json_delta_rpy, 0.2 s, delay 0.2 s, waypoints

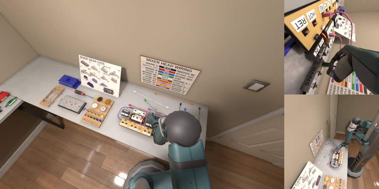R 94 539 115, 53 52 -67, -67 74 4, 0, tips 18 40 107, 19 51 108, 7 45 63. Base. Head 82 58. Camera -50 240 931, 7 52 -85, 99 -14 0

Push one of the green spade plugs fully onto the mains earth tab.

{"arm": {"position": {"x": 2.0, "y": -0.3, "z": -12.0}, "rotation": {"roll": 0.1, "pitch": -0.1, "yaw": 0.0}, "thumb": {"thumb_x": 5.0, "thumb_y": 27.1, "thumb_z": -21.9}, "index": {"index_x": 5.9, "index_y": -24.7, "index_z": -21.9}, "middle": {"middle_x": 0.0, "middle_y": 0.6, "middle_z": -0.5}}, "head": {"pan": -0.5, "tilt": 0.0}}
